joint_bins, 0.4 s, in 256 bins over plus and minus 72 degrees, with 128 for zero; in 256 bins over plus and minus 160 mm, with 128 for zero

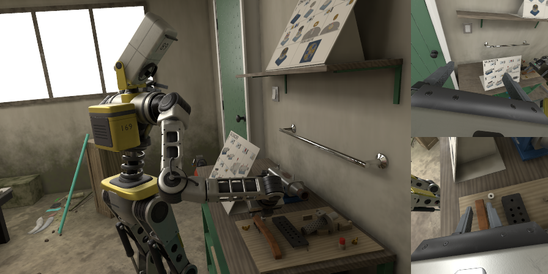R joints -43 26 55 95 -89 89 -96, 166 -472 74, 44 51 -74, 76 -65 0, 32. L joints 35 52 19 117 -73 86 -23, 402 257 519, 51 -80 -30, -86 -49 -14, 110. Torso joints 467. Base. Camera -574 -920 552, 72 65 -21, 65 -75 -9

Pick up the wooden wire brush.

132 128 122 119 126 124 120 74 128 128 128 128 128 128 128 255 128 128 128 128
